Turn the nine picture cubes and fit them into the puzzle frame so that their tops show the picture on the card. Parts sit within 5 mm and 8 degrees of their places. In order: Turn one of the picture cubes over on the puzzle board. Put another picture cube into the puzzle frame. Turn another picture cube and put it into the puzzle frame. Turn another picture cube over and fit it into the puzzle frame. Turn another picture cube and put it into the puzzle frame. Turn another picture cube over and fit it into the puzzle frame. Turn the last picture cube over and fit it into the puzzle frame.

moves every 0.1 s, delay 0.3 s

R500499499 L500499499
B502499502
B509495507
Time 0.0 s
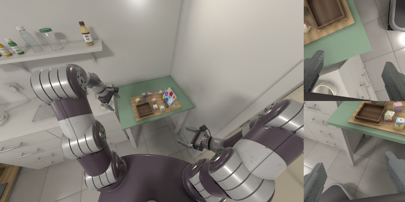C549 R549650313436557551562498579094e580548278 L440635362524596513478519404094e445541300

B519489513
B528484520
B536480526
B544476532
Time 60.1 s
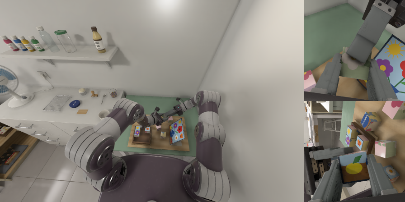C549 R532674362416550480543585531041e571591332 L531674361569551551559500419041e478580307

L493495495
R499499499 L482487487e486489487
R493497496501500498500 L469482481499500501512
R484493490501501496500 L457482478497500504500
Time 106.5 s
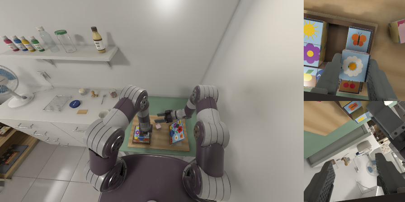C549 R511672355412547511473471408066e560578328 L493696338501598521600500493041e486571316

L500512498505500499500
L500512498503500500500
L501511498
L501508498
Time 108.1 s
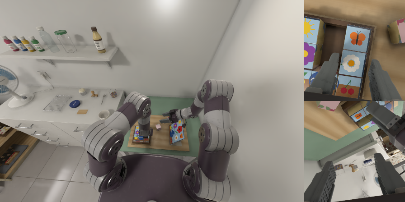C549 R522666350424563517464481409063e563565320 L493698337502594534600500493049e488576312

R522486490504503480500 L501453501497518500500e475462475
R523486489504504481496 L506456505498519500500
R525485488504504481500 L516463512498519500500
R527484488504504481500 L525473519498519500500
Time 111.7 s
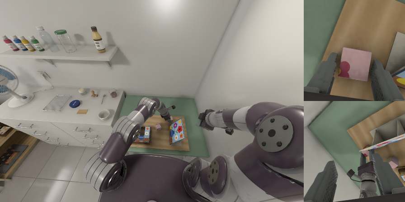C549 R576634329503588547456544421058e554531260 L546708374545589506513500401054e496604331

L499500500500500499490
L499500500500500500490
L499500499501500500490
L500500499
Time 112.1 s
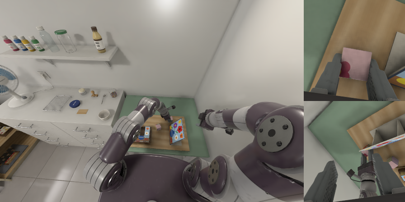C549 R576634329503588547456544421058e554531260 L546708375545589506513500401041e496605331

L500500499500500500500
hold
hold
hold
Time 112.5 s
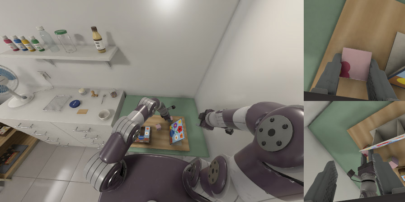C549 R576635329503588547456544421058e554531260 L546708375545589506513500401041e496605331

R496503493500506502500 L499485499500500500504
R492506487499513505500 L499470499500501500500
R492505485498516507500 L500455498501504499500
R493504487497517508500 L500450495501508498500
R494504489497518508500 L501451489500513496500
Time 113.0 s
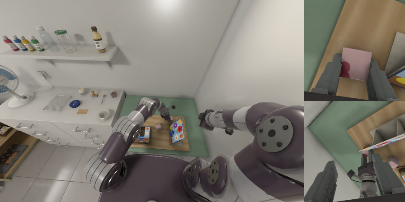C549 R575635328504588547454543423058e554531259 L546707374545589506513500401041e496603331

R494504491498518508500 L503458482499516495500
R495504491498517509500 L504466476498516493500e494476495
R495504491498517510500e501499503 L505473473497516490500e494482498
R494504491498517510500e499501499 L505478473495515488500
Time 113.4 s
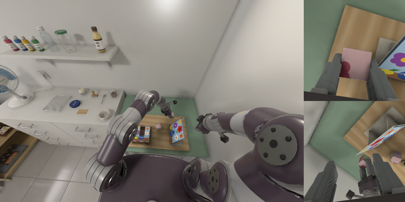C549 R573637324506590543432535436058e553532257 L546688373548588502502501400041e494588329

R493504492498516510500e499502498 L504483474494513487500
R493504493498516511500e500501501 L504484476494512486500
R494505495499516511500e501501505 L504485477493511485500
R494506498499515512500e503502508 L504487479493510485500
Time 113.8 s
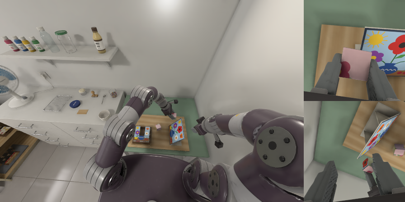C549 R571640320504592539414523455058e552532256 L549677362557581488480499402041e491580327

R494505501498514513500e504502510 L503488480493509485500
R494503504498513513500 L503488481492508484500
R496502507498514513500 L503488482492508483500
R496502507498513514500 L503489483493507483500
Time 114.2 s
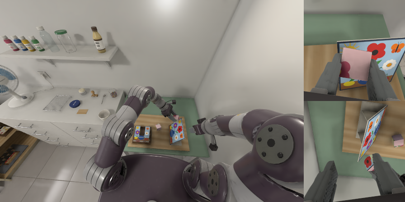C549 R569642318498593537403507476058e553533258 L551671353569567471465496407041e489581328

R497502507498513515500 L503489483493506483500
R497501507498512515500 L503489482493506483500
R498501507497512515500 L503488481493505484500
R498501507497511515500 L503487479494504487500
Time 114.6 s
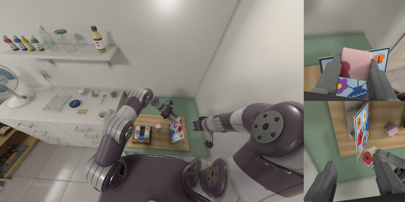C549 R567643321487593535401487496058e556533264 L552666346578546457454496411041e488586330

R497502506497511515500 L503487480496503490500
R496502506496511515500 L502491486
R496503506496511515500
R496503506496510516500
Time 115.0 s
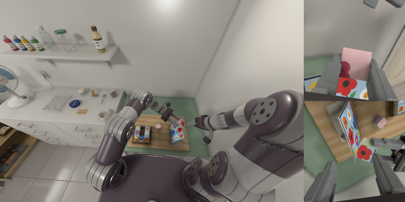C549 R566644324473590534407466515058e561534270 L554662338582525448447499415041e488591331

R496504506495509516500
R494507506495508514500
R492509506496507512500
R494505504498505507500
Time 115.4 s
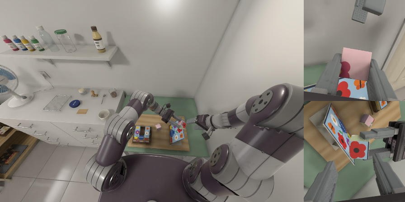C549 R565645327458584534421448532058e568537278 L554659335582520447446500416041e489591331

hold
hold
R499499498
R498501499
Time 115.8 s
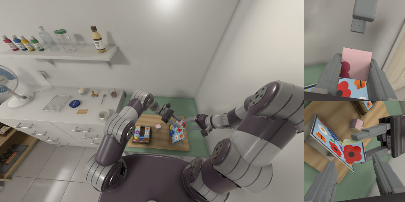C549 R562649330448579533434438543058e573541284 L554660335582520447446500416041e488591330

R494508503500499500500
R489516506500498501500
R486520508
R484520508
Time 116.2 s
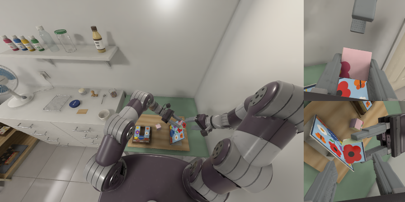C549 R562649330448578534434438543058e573541285 L554659335582520447446500416041e489591331

R487517506
R490512504
R494506501
hold
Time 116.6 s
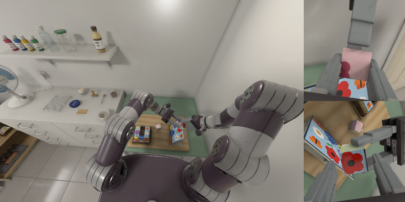C549 R557657333446578532434437542058e575546292 L554660335582520447446500416041e489591331

hold
R500499499500500500460
R499499500500500500460
R499499500500500500460
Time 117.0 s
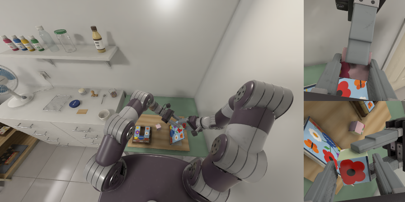C549 R555660334446578532434437542058e575549296 L554660335582520447446500416041e489591331

R499499500500500499490
R499499499500500499490
R499499499500500500490
L499499499500500500500
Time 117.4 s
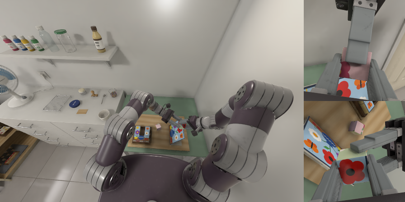C549 R555660334446578532434437542041e575549296 L554660335582520447446500416041e489591331

L499499499
hold
hold
hold
R499499499500500500504 L499499499500500500513
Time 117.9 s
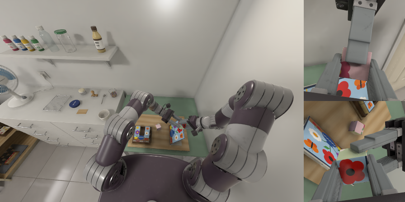C549 R555660334446578532434438542041e575549296 L554660335582520447446500416041e489591331

hold
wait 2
L492497503
L479494511
L466491514502500502512
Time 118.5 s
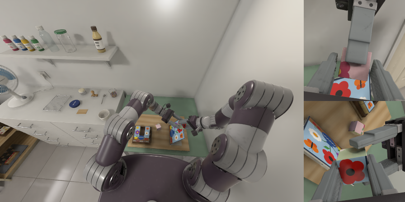C549 R555660334446578532434437542041e575549296 L554660335582520447446500416054e489591331

L456489511504500505500
L455488503507500509500
L461489497509500513500
L468491493511500516500
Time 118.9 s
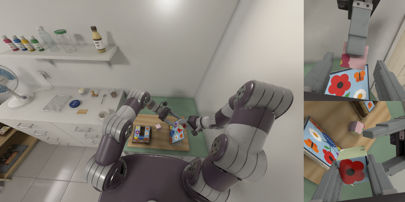C549 R554660334446578532434437542041e574549296 L547658339582522448446500416066e483589332

L471492492512500517500
R494496500500501499500 L471492492512500517500
R482490503500502498500 L470491492511500516500e491463476
R470488505500504495500e468487488 L467491491511500516500e490462476
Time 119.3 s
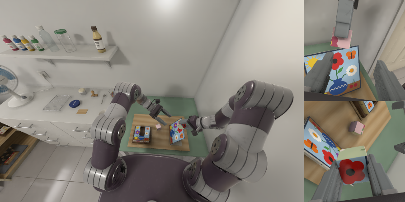C549 R555660334446578532434437542041e575549296 L531654339578541452447501415066e474574328

R462492506499508490500e458487484 L463490490511500516500e489464472
R461496505498511488500e456491482 L458489488511500516500e493481483
R464497504498512487500e476495490 L453487487511500515500e484470463
R468498504499513487500e465498481 L449486486510500512500e490483475
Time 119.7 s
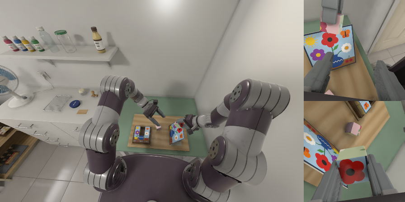C549 R548658336451580533433440544041e567546294 L518651336566565462448503415066e469558317

R468499503499514487500 L447486486506500508500
R465498504499514488500 L447486485502500503500
R463499504499514489500 L447486485498500497500
R461499504499515490500e474515496 L448487486495501492500
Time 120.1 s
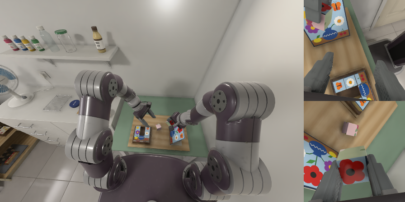C549 R534657339473589538431455557041e551543287 L500646332552581474448506415066e463545304

R458499506499517491500 L449487487492501489500
R455499508499518494500 L449487487491501487500
R451500509498518497500 L449487487490502486500
R450501508496517501500 L455488488492502489500
